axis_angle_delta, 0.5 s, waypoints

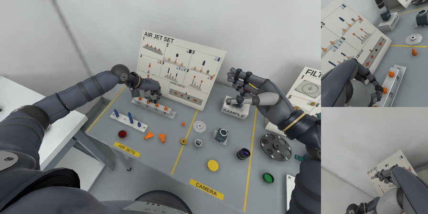R 429 -87 1225, 8 100 -3, 99 -8 -6, 96, tips 15 -12 123, 21 106 124, 4 106 125, -13 107 122, -28 104 102. L 544 169 941, -1 -13 -99, -67 74 -8, 2, tips 15 -35 124, 17 -59 125, 7 -44 63, -10 -42 56, -22 -41 51. Base. Head 16 54. Camera 120 20 1501, 56 16 -81, 27 -96 0

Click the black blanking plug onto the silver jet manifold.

right position: 0.0 0.0 0.0
left position: 0.7 -0.9 -1.0; rotation: 0.10 -0.23 0.97 2.1; gripper: 0.0; thumb: 0.2 -1.3 -0.5; index: 0.1 1.3 -0.5; middle: 0.0 0.0 0.0; ring: 0.0 -0.1 -0.1; little: 0.0 -0.1 -0.1
base: 0.0 0.0 0.0
